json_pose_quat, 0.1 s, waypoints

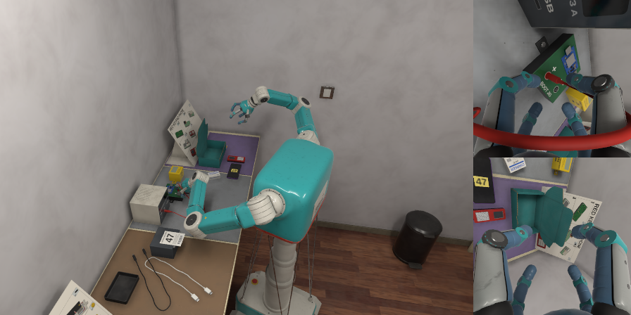R 484 -315 389, 66 12 -74, 73 -33 60, 69, tips 0 -42 123, 41 0 123, 0 41 123, -41 0 123. L 593 78 85, 67 -13 -73, 63 62 47, 47, tips 0 33 123, 28 0 123, 0 -28 123, -28 0 123. Base. Camera -324 1164 1319, 38 -71 -59, -87 -49 2
{"right": {"position": [0.484, -0.315, 0.389], "rotation": [0.159, 0.750, 0.555, 0.324], "gripper": 0.069, "thumb": [0.000, -0.042, 0.123], "index": [0.041, 0.000, 0.123], "middle": [0.000, 0.041, 0.123], "ring": [-0.041, 0.000, 0.123]}, "left": {"position": [0.593, 0.078, 0.085], "rotation": [0.351, 0.423, 0.829, 0.102], "gripper": 0.047, "thumb": [0.000, 0.033, 0.123], "index": [0.028, 0.000, 0.123], "middle": [0.000, -0.028, 0.123], "ring": [-0.028, 0.000, 0.123]}, "base": [0.000, 0.000, 0.000]}

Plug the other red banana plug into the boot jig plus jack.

{"right": {"position": [0.483, -0.315, 0.389], "rotation": [0.155, 0.748, 0.557, 0.325], "gripper": 0.070, "index": [0.042, 0.000, 0.123], "middle": [0.000, 0.042, 0.123]}, "left": {"position": [0.578, 0.081, 0.099], "rotation": [0.350, 0.422, 0.830, 0.102], "gripper": 0.042, "thumb": [0.000, 0.029, 0.121], "index": [0.021, 0.000, 0.121], "middle": [0.000, -0.021, 0.121], "ring": [-0.021, 0.000, 0.120]}}
